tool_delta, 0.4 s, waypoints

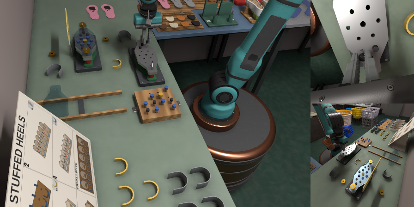R 7 646 1002, 0 100 0, -97 0 -26, 11. Camera 1512, 5 72 69, 100 -7 0

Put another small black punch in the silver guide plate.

R500499524500499500498
